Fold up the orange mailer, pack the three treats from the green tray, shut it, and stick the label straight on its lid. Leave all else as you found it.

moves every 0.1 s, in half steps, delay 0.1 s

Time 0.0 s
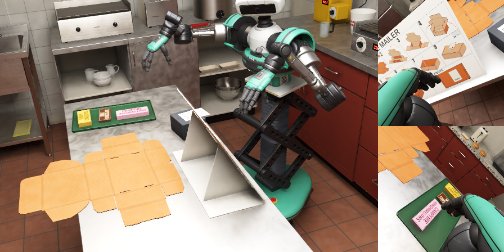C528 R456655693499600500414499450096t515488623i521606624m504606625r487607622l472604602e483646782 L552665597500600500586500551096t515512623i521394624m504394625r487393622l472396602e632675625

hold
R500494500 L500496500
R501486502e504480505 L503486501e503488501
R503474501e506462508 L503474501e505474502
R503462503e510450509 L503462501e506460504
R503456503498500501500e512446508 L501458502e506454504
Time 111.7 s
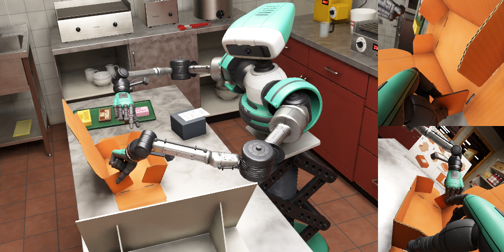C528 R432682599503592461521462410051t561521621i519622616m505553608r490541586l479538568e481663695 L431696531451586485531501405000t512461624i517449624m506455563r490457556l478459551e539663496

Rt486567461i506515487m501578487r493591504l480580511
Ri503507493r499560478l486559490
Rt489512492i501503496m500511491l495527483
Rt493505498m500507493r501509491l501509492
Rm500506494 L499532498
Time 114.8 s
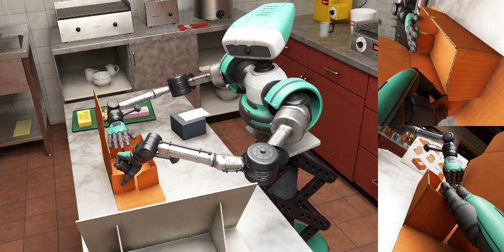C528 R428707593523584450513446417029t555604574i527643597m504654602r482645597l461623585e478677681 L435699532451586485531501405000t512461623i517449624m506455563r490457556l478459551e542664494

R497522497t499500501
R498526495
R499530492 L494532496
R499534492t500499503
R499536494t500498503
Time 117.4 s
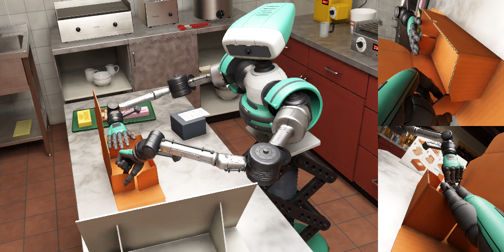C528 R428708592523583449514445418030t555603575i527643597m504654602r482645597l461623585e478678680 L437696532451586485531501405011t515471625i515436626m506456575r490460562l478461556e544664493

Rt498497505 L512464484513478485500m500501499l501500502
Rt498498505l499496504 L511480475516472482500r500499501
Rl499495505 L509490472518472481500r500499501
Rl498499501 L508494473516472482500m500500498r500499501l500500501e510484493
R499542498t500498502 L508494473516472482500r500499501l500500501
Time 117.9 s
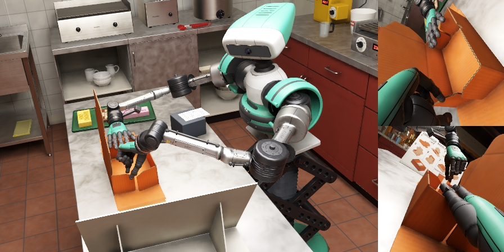C528 R428707592522583448515445418031t555603577i527643597m504654602r482645597l461622587e478678680 L442688527465593487550507414010t515471625i515436625m506457576r490460565l479461559e546660491

L507494471516472482500m500500499
Rt501498502l499499500 L507496471516472482500
Rt501498502l499496503 L509494472516472482500
R502540499t502498502l499496503 L509492472516472482500
Rl499496503 L509494472515472480500
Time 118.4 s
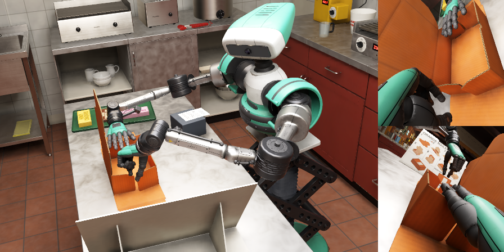C528 R427707591521583448515445418030t554604575i527643597m504654602r482645597l461623585e478678680 L447685520483598495572509431010t515471625i515436625m506456574r490460566l479461559e549657490

Rt503498502l498499499 L509496472515472480500
Rl498499498 L509496472516472482500
Rl497499498 L509496470517472484500
Rt501498502l498497500 L509502470512470488500
Rl499502497 L509508470506468493500
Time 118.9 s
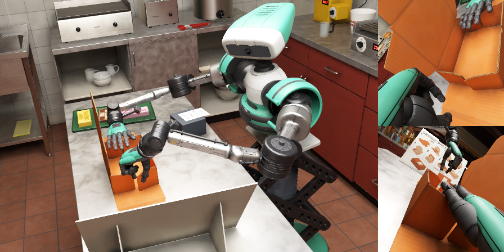C528 R427708592522583449514445417029t556604573i527643597m504654602r482645597l459622584e478678680 L451683513498600508588505453010t515471625i515436625m506456574r490460566l479461559e552656489

Rt500498504l500501500 L509514470499466498500
Rt502497505l500500501 L509518470495466502500e540492487
R502538499t501497505l501498503 L509520470493464505500
Rt498498505 L509520470493464505500
Rt499497505l501498503 L508524468493464505500
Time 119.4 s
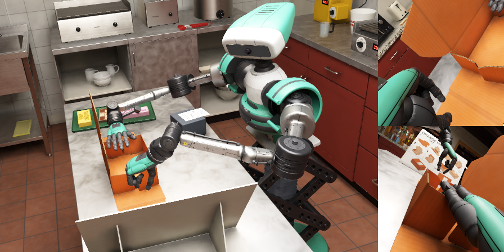C528 R428708592523583449513445417029t557604572i527643597m504654602r482645597l459624582e478678680 L455687506495600505598506484010t515471625i515436625m506456574r490460566l479461559e560654485

Rt499497505 L508524468493464505500
Rt498497506 L509524470495464502500
Rl500498503 L509524470495464502500
Rt498497507 L509522470493464503500
Rl500498504 L507522471493464503500
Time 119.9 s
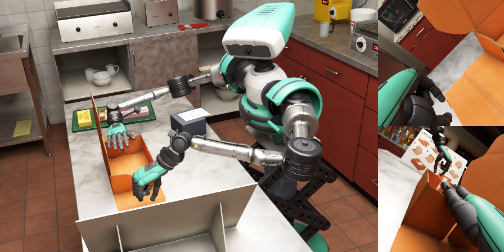C528 R427708592523583449513445417029t556604573i527643597m504654602r482645597l460624583e478678680 L458692497491600497598509516010t515471625i515436625m506456574r490460566l479461559e568655484

Rt499497506 L505524472493464505500
Rt499496506l500497503 L504528474495466504500
Rl500496504 L502532479496476502500
L499538483498486501500
Rt501496505l499499501 L496546491498494501500
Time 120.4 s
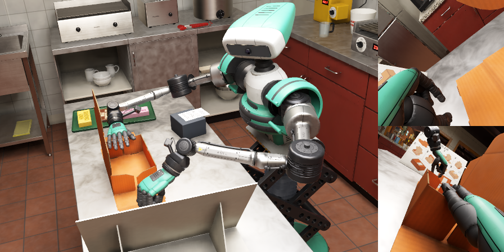C528 R428708592523583449513445417030t554604575i527643597m504654602r482645597l461622586e478678680 L461698491489599490590514542010t515471625i515436625m506456574r490460566l479461559e570657484

Rt500497504 L497548497
L496532500
hold
L494504501
Rt502497504
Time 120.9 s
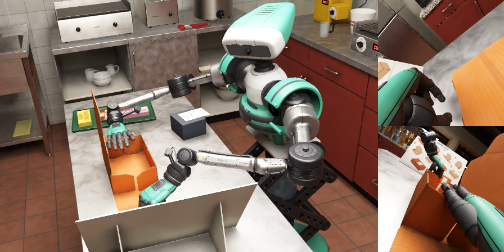C528 R427708591523583449513446417030t553604575i527643597m504654602r482645597l461622585e478678680 L461705490489599489589515543010t515471625i515436625m506456574r490460566l479461559e570659484

Rl498499502 L496504500
Rt502498503
Rt500498503 L495506498
Rt500498503l498498502 L495510498
Rt501497503l498497503 L495514498e496492500
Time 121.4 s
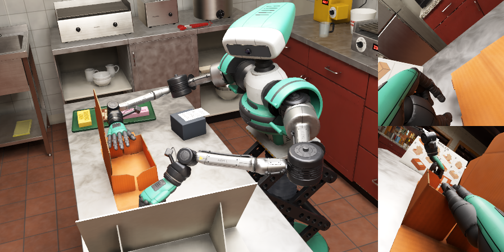C528 R428708592522583449514445417029t553604575i527643597m504654602r482645597l460624584e478678680 L461706490489599489589515543010t515471625i515436625m506456574r490460566l479461559e570659484

Rt500498503 L496514500e496492500
Rl498497504 L493512499e498502501
Rt500499503l498497502 L494514501
Rt499499503l498497503 L495504498
Rl499498501
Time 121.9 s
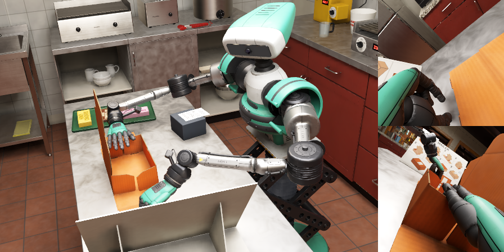C528 R428708592522583449514445417028t553605574i527643597m504654602r482645597l459622586e479678680 L461707490489599489589515543009t514471625i515436625m506456574r490460566l479461559e570659484

Rt500497503
Rt501497504
hold
Rl500499501
R502538499t500497505 L494504501t500500499
Rt498497505l500499501 L493504505
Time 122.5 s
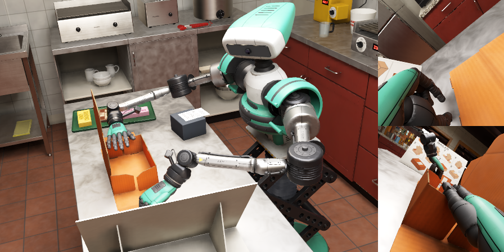C528 R427708592522583449514445417028t554605573i527643597m504654602r482645597l459623584e478678680 L461707490489599489589515543010t515471625i515436625m506456574r490460566l479461559e570659484

Rl500500501 L492504508
Rt499497505 L491504508
Rt499497505 L491504510t500500501
Rl500497504 L493504510
Rl500496505 L493504510
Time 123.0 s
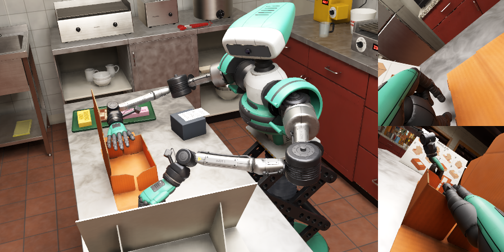C528 R428708592523583449513446417029t551605574i527643597m504654602r482645597l460625583e478678680 L460707492489599489589515543010t515471624i515436625m506456574r490460566l479461559e569659484

Rl500496505 L491504508
Rl500496504 L491506508
L491506508t501501500
Rl499497503 L490506511t503501500
L490506513
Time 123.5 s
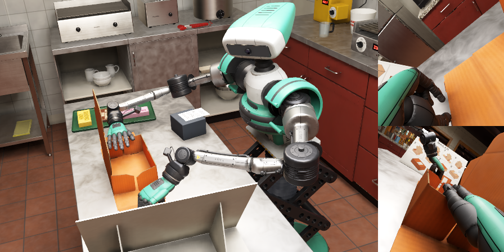C528 R428708592522583449514446417029t550605574i527643597m504654602r482645597l461621586e478678680 L460707494489599489589515543009t512470624i515436625m506456574r490460566l479461559e567659484

Rt500498504 L491506515t507502500
L489506516t509502501
L495502498t511502501
Rt499498504l498498502 Lt514502501
Lt514502501
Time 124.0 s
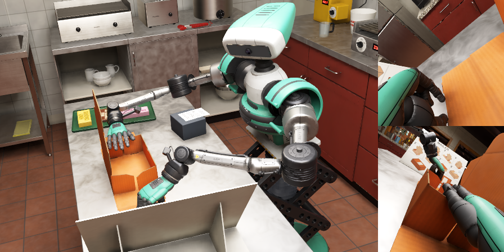C528 R428708591522583449514445417029t551605575i527643597m504654602r482645597l461622586e478678680 L459708495489599488589515543009t508470624i515436625m506456574r490460566l479461559e567659484

L493504505t512502501
Rl499499502 Lt513502501
hold
Rl500499502 L494502501504498494500t513502500
Rt499498503l500498502 L495496489510496483500t513502500
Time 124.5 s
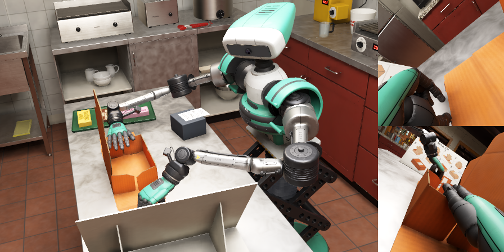C528 R428708591522583449514445417029t551605575i527643597m504654602r482645597l460624585e479678680 L460707494489599488589515543010t513471624i515436625m506456574r490460566l479461559e567659484

L493494488515494474500t512502500
Rl499497503 L489498496518494470500
Rt500499503 L487504506517494469500t506501501
Rt500499502l499497503 L485504511517494469500t504501501
Rt500499502 L484506514518494470500t504501501
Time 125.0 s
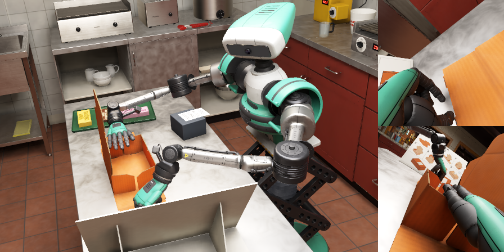C528 R427707591521583448515445418029t550605575i527643597m504654602r482645597l461623585e479678681 L460706492511599499588491547010t519471624i515436625m506456574r490460566l479461559e559658486

Rl498498501 L485508515518494470500t505502500
Rt498499502 L485506515515500474500t506502500
Rl498499500 L487504515511512486500i500499500
Rt498500502l499499500 L489506514510522493500
Rl499499500 L490506513510526498500t510502501i499498500
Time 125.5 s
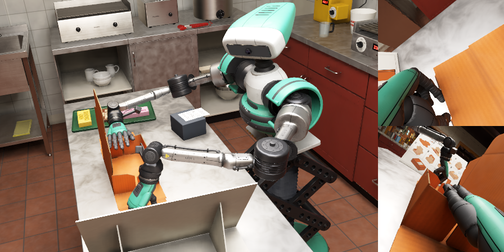C528 R427707591521583448515445418028t549605575i527643597m504654602r482645597l460623586e479678681 L459707494532594511583466544009t512471624i515437625m506456574r490460566l479461559e548658491

Rt499500501l499499499 L490504513509526500500t510503501
Rt499499501l499500498 L491502510508524503500i499496501
Rt502498502l499500498 L491500510508522508500e508496494
Rl499500498 L492500508506522508500t506505501i499496501
Rt504497503l498501497 L492498508508518514500t496500500i500497500
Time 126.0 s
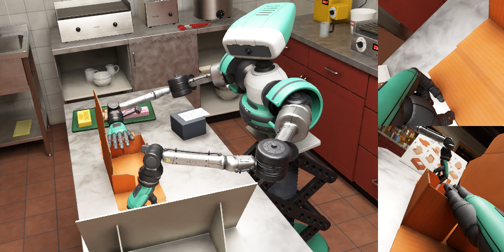C528 R427708592521583448514445418027t549606574i527643597m504654602r482645597l460624584e479678681 L459706494532594511591466524011t522472625i515436625m506456574r490460566l479461559e549658490

Rl498501497 L493492510512510523500t493498499
Rt503497503l498501496 L493486510517502528500t493498499
Rl498501496 L494484511520498526500t495498499
Rl498501497 L491482515527498521500
Rl498501496 L489480520534498513500t499500500
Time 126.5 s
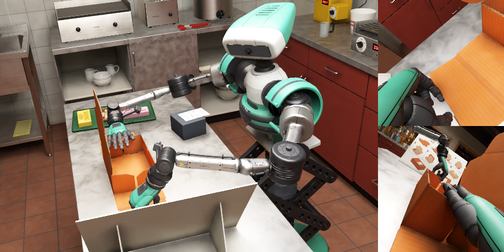C528 R427708592522583449514445417028t551605574i527643597m504654602r482645597l460626581e479678680 L459703495514597519597483516010t516471624i515435625m506456574r490460566l479461559e559659486

Rl498501496 L486478528536496506500
Rl498501496 L481476537532496503500
Rl498500497 L482482538525500502500
Rl498500497 L488498527
Rl498500498 L489514516505498502500
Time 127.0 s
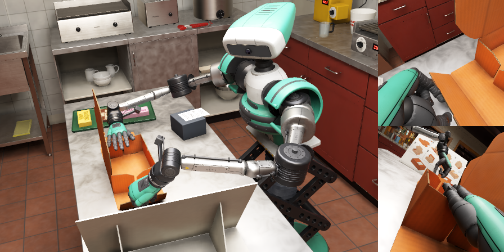C528 R427708592522583449514446417028t552605574i527643597m504654602r482645597l459628578e478678680 L457695501505590544598487516010t515471624i515436625m506456574r490460566l479461559e561660486

Rl498500498 L489524509504488509500
Rt502497504l499499498 L490530511504480514500t500503500i499494501
Rl499499499 L490534513505480515500
Rl499500498 L490534517505484511500
Rt502496504l500497503 L493540523503494503500i500498500
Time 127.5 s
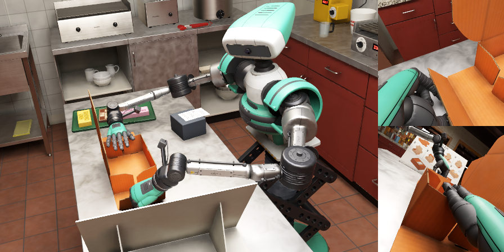C528 R427708592523583449513446417028t553605574i527643597m504654602r482645597l458628577e478678680 L455700505492587548596495526014t515473624i514431626m506456574r490460566l479461559e566663485

Rt502496504l501497504 L493536525503502497500
Rl502496506 L492526527i500501499e490500502
Rl502497505 L491514524
Rt503496505 L491506519i500502499
Rl500498504 L492506512t501498500i501504500
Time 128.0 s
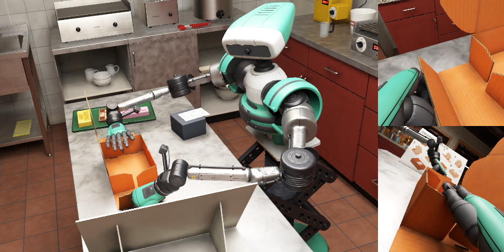C528 R427708591524583450513446417029t553605573i527643597m504654602r482645597l459626579e478677680 L454707511490586550596495528016t515474624i515430625m506456574r490460566l479461559e566664485

Rt502497505l500498504 L493504510499500498500t501492498i502509498m500500498r500500498l500500498
Rt501497504l500497504 Lt502486497i503514497m500500497r500500497l501500497
Rt499498504l500497505 Lt502486496i502515496m500500497
Rt498498503l500497504 Lt501493498i501509498m500500497r500500497l501499497
Rt498499503l499497504 Lt500501500i500502500m500500497r500500497
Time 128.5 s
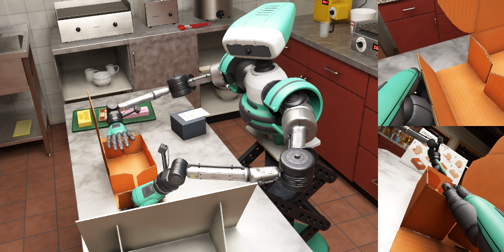C528 R427708591523583450513446417029t552605574i527643597m504654602r482645597l460624582e478677680 L453708512490586549596494529000t515463622i516441623m506456571r490460563l479461557e565664485

Rl499498503 Lt500506502i500497501m500500497l500500498
Lt500507502i499495501m500500497r500500497l500500498
Rl499497503 Lt500507502i499495502m500500497r500499498l500499498
Rl499496505 Li499494502m500500499r500499499l500499500
Lt501504501m500500501r500499501l500500501
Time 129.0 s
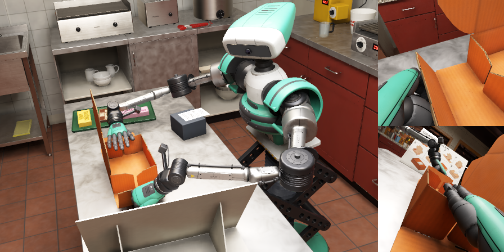C528 R428708591522583449514446417028t550606574i527643597m504654602r482645597l460624584e478677680 L453708512490586550596494529004t515467623i516441623m506456567r490460559l479460554e565664485

Rl499497504 L493502505t501503501i500495501m500500503r500500503l500501503
L494500507m500500503
Rl499497503 L493488510t501502501m500500503r500500503l501501502
Rl499498502 L492476512m500500503l501500502
Rl499498502 L489466516497500499500t501502500r500500502
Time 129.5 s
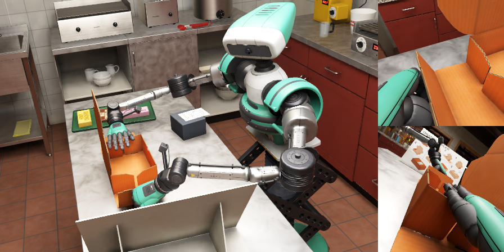C528 R428708591522583449514446417028t550606574i527643597m504654602r482645597l460623586e479678680 L454707513490586550596494529009t514471624i515437625m506456570r490459562l479460556e565664485

Rl499498502 L487460521495502498500i500497500l500500501
L487454530489508500500t501504500i500496500m500500501r500501501l500500501
L487456536484516503500t501506501i500493501m500500502r500500502l500500501
Rl500499501 L489468535480526504500t501507501i500493501m500500502l500500502
L493482523479530507500i500494500r500500502
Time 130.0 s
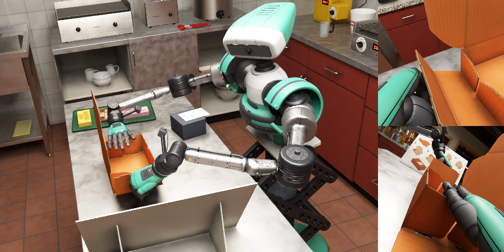C528 R428708591522583449514446417028t550606574i527643597m504654602r482645597l460622586e479678680 L453696517492590543597497525014t515474624i515433625m507457572r491460565l479460558e563661485

Rt500497504 L495488518480532509500i500495500
L496488517480532509500
L495488518482532508500t500506500i501492501
Rt501498504 L494490516482532508500t500507499i501491500
L494492516482532510500t500506500i501492500
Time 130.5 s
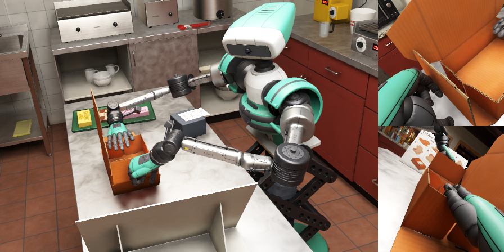C528 R428708591522583449514446417028t549606574i527643597m504654602r482645597l461623585e478677680 L453691522494596528600507496024t515480625i515424625m507457574r491460566l479461560e560660486

L494494516484532509500t500503500
Rt500497504l498499502 L494494516486532508500e490494502
Rt499498504 L494494516485534506500
L488494518487534506500i501500500
Rt499499503l498498502 L485498520491536504500i500501500
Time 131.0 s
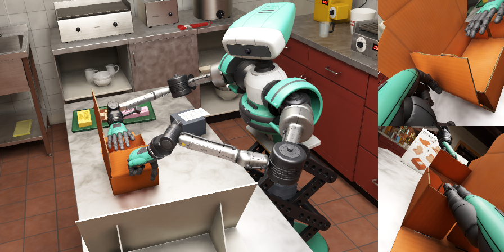C528 R428708591522583449514446417028t550606574i527643597m504654602r482645597l460625583e479678680 L453689525492599515593513466034t515486625i515417625m506457574r491460566l479461560e557659487

Rt499498503l499497503 L481498521492536506500
Rt501497503l499496504 L481498521493536505500i501501500
L480500520495534502500
Rt500498503l499497503 L479502522496534500500
L479506527496534500500i501494501
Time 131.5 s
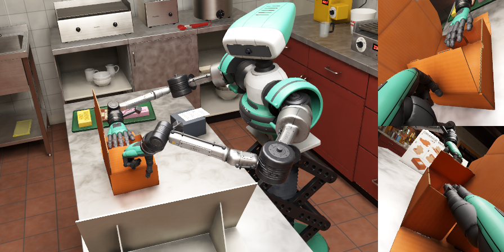C528 R428707591520583449515446417028t549605575i527643597m504654602r482645597l460623585e479678681 L450687529491599510577514438030t515486625i515425625m507457574r491460566l479461560e550660490

Rt500499502l498498501 L478512529498534501500i501490502
Rt499500502 L477522532500534500500i500485503
L478534534502532499500i500478503
Rl498498500 L480548533498526495500i500471503
Rt501498501l498498500 L482558528494520492500t500495500i499471504e468506523
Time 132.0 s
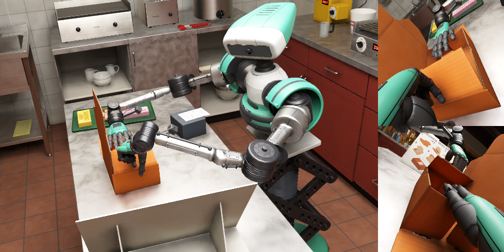C528 R428707591520583449515445418028t550606575i527643597m504654602r482645597l460622586e479678681 L446687534490599511556515418022t515486625i517441622m507457574r491460566l479461560e540662495

Rt499499501l499499499 L485558520492514491500i498467505
Rt502498502l500501497 L489562505492508491500i499473503
Rt506497503l500502496 L489566505492504491500i498470503
Rl500502495 L487570506488502488500t500497500i498483504
R487510499499500498500t504497503l500503495 L487508499499500498500t500494499i498491503r499500499l500500499
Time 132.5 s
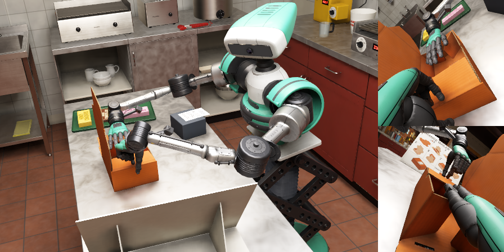C528 R428708591521584449514446417028t550606574i527643597m504654602r482645597l459622587e478678680 L445687537492599511546513412020t515481625i516434623m507457574r491460566l479461560e535661499

Rl500503494 L486510497t500495499i499492503
Rt502497503l500503494 Lt500499500
Rt501498502l500501497 Lt500502500i500499500l500501500
R504512500502500499500l500499500 Lr500500501
Rt500499501l500499502 Lt500502500
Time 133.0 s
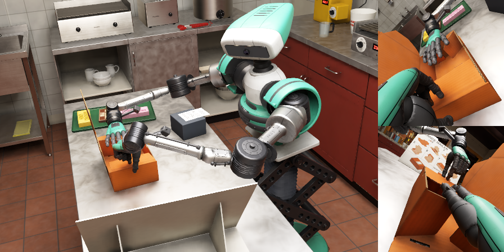C528 R426707592521583449514445417030t554604576i527643597m504654602r482645597l459626578e478678681 L442687538492599511545514412020t515477624i515428626m507456574r490460566l478461559e534661499

Rt501499501l500498503
Rt501499500
Rt501500500l500498503
R502518499l500499503
R502524499t501500500l501499503
R500528500t498500500 Li500502499
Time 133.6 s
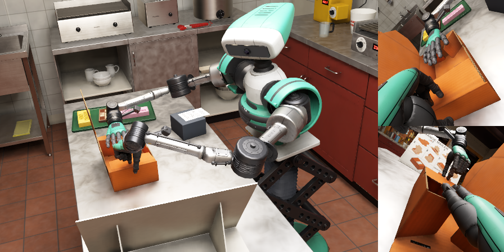C528 R427707591522583449514446417029t554604575i527643597m504654602r482645597l459624582e478678680 L443687538492599511546514412022t515479624i515426626m507456574r490460566l478461559e535661499

R500532500t497501500
R500534500t497501501l500498502
R500536500t498500502l499498503
Rt499499503l499498503 Li500503500
R499536498t499498503l499498503
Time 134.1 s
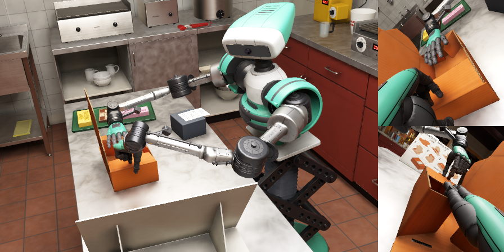C528 R427708591521583448515445418027t552607572i527643597m504654602r482645597l461624583e479678680 L443687538492599511546513412022t515479624i515426625m507456574r490460566l478461559e535661499

Rt501497504l499497504
R497538499t502496504 Li501503500
hold
R498538501t502497505 Li501504500
Rt502497505
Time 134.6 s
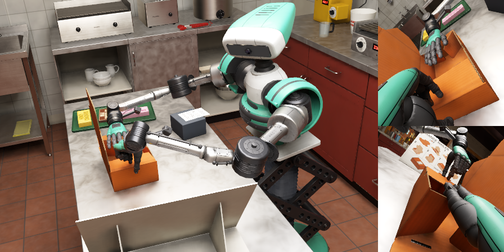C528 R427708591520583448515445418027t550606572i527643597m504654602r482645597l460623585e478678680 L443687538492599511546514412023t515479624i515426625m507457574r490460566l478461559e535661499

R499540503t500497505 Li501505500
L496508500499498498500t500504500i501501500
L498514510498490495500t500507500i501497500
L499520518497482493500i501495500
Rt500498504 L497532519497490493500i501494500
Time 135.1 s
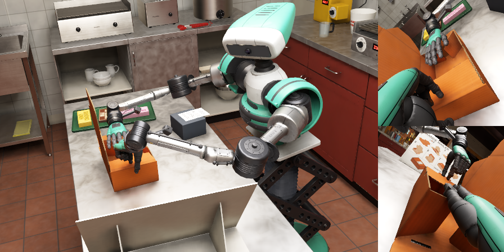C528 R427708591520583449515445418028t550606573i527643597m504654602r482645597l460623586e478678680 L444688539492599510548513413025t515482624i515427625m507456574r490460566l478461559e535661499

L490542513497500493500t500496500i500501500
Rl499499501 L488538507496504495500t500493500i500506500r500500499
Rt500497505 L489526500494504496500t501491499i500510499m500500498r500500497l501499498
L491520500m500500497l501499497
L491520500493502494500m500500497r500500497
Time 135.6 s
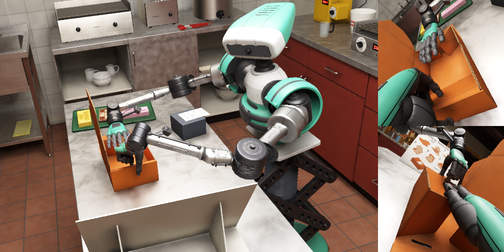C528 R427708591520583448515445418028t550606574i527643597m504654602r482645597l460623585e478678680 L443693542495600508550509414023t515479624i515426625m507456573r490460565l478461559e534663500

L491522500484502489500m500500497r500500497l500500498e482484514
L489522500476502484500m500500497r500500497l500500498e473476523
L489522500470500482500m500500497r500499498l500499498e466472528
Rt500498504 L489524500468500481500t500497500i501505500r500499498
L489520500468500481500
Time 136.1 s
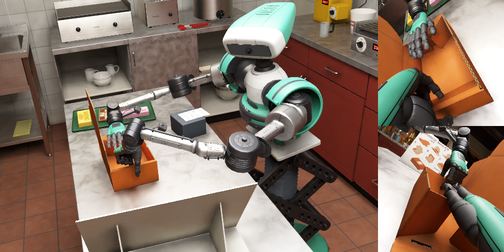C528 R427708591521583448515445418028t550606574i527643597m504654602r482645597l460623585e478678680 L443697543504600493549491413018t516476623i515429624m507456568r490460561l478460555e529659504

L491520500470500482500t500497500i500505500r500499499
Rt499498503 L492516497479500487500t500497500i500505500m500500499r500499499
Rt500497503 L494510496485498491500t500497500m500500499
L496510495489498494500t500497500i500504500
Rt500498504l500499501 L496508495490498493500t500497500i500504499m500500501
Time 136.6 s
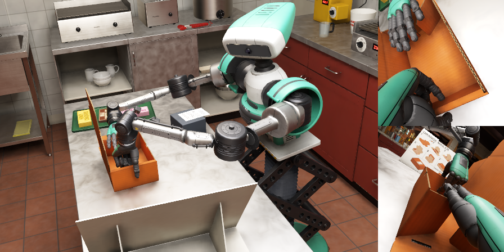C528 R427708591520583448515445418028t549606574i527643597m504654602r482645597l460623585e479678680 L443699542516594471546467418011t516471623i516435625m507456566r490458559l478459554e521655512

Rt499499504 L494508496490498493500t499497500i500505499
L494508496491498495500t499497500
Rt498499503 L494506496494498496500
Rt500497504 L494506496t501496499i501506499m500499500
Rt500497504 Lt501494499i501507499m500499499r500500499l500500499
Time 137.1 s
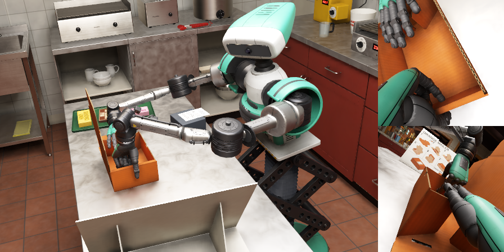C528 R427708592520583448515445418028t551606574i527643597m504654602r482645597l460623585e479678680 L443700542521591464546458422007t515468623i515437624m507457567r490458559l478459554e519653515

Rt501497504l499499501 Lt501493498i501508498m500499498l500499498
Rt502497504 Lt501493498i501509498m500500497r500499498
Lt500493498m500500497l500499498
Lr500500498
Lt500493499m500499499
